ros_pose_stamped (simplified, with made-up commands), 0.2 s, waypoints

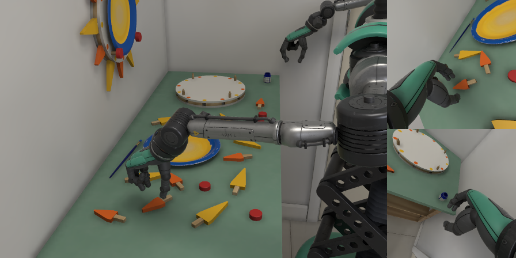R 399 -424 102, 0 0 -100, 100 9 0, 34, tips 15 22 124, 24 72 126, 7 71 125, -10 40 66, -21 39 60. L 463 509 60, -1 1 -100, -98 22 1, 43, tips 15 -18 124, 23 -75 126, 6 -76 125, -10 -40 66, -22 -39 60. Base. Camera 18 1131 603, 42 -78 -46, -89 -46 -3
right_pose: {position: {x: 0.3991, y: -0.4240, z: 0.1023}, orientation: {x: 0.674, y: 0.739, z: -0.001, w: 0.001}}
right_gripper: {position: 0.0342}
right_thumb: {thumb_x: 0.0147, thumb_y: 0.0224, thumb_z: 0.1241}
right_index: {index_x: 0.0239, index_y: 0.0717, index_z: 0.1256}
right_middle: {middle_x: 0.0067, middle_y: 0.0714, middle_z: 0.1253}
right_ring: {ring_x: -0.0098, ring_y: 0.0401, ring_z: 0.0662}
right_little: {little_x: -0.0210, little_y: 0.0388, little_z: 0.0596}
left_pose: {position: {x: 0.4628, y: 0.5091, z: 0.0602}, orientation: {x: 0.625, y: -0.781, z: -0.004, w: 0.000}}
left_gripper: {position: 0.0427}
left_thumb: {thumb_x: 0.0148, thumb_y: -0.0180, thumb_z: 0.1244}
left_index: {index_x: 0.0233, index_y: -0.0753, index_z: 0.1255}
left_middle: {middle_x: 0.0061, middle_y: -0.0761, middle_z: 0.1253}
left_ring: {ring_x: -0.0099, ring_y: -0.0400, ring_z: 0.0661}
left_little: {little_x: -0.0215, little_y: -0.0390, little_z: 0.0600}
base: {forward: 0.0000, left: 0.0000, turn_left: 0.000}

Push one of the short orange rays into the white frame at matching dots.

right_pose: {position: {x: 0.3993, y: -0.4241, z: 0.1022}, orientation: {x: 0.674, y: 0.739, z: -0.001, w: 0.001}}
right_gripper: {position: 0.0341}
right_index: {index_x: 0.0231, index_y: 0.0721, index_z: 0.1251}
right_middle: {middle_x: 0.0067, middle_y: 0.0713, middle_z: 0.1253}
right_ring: {ring_x: -0.0099, ring_y: 0.0402, ring_z: 0.0654}
right_little: {little_x: -0.0211, little_y: 0.0393, little_z: 0.0592}
left_pose: {position: {x: 0.4625, y: 0.5047, z: 0.0514}, orientation: {x: 0.625, y: -0.781, z: -0.004, w: 0.001}}
left_gripper: {position: 0.0426}
left_thumb: {thumb_x: 0.0146, thumb_y: -0.0177, thumb_z: 0.1246}
left_index: {index_x: 0.0234, index_y: -0.0747, index_z: 0.1251}
left_middle: {middle_x: 0.0061, middle_y: -0.0764, middle_z: 0.1247}
left_ring: {ring_x: -0.0100, ring_y: -0.0402, ring_z: 0.0659}
left_little: {little_x: -0.0211, little_y: -0.0391, little_z: 0.0596}
base: {forward: 0.0000, left: -0.0002, turn_left: 0.000}
